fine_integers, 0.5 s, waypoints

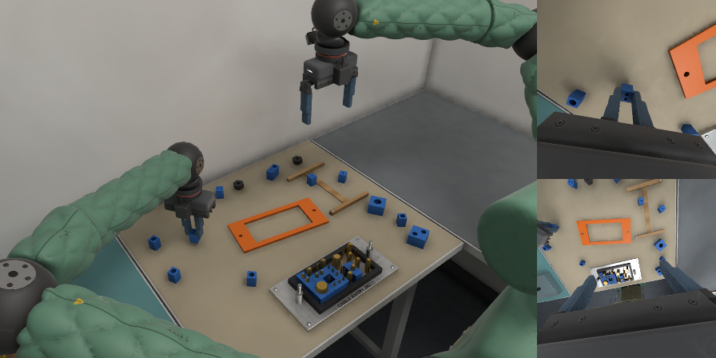R 633 -107 1142, 0 0 -100, 0 -100 0, 110. L 766 189 847, 0 0 -100, -81 -58 0, 20. Camera -22 534 1653, 64 -47 -61, -60 -80 -1
63287,-10690,114241,31399,-5,-43,11000,76604,18884,84739,27932,-14361,-11,1975

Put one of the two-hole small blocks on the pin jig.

63220,-10749,114284,31406,-4,-23,11000,64744,10886,90288,30147,-8830,75,0
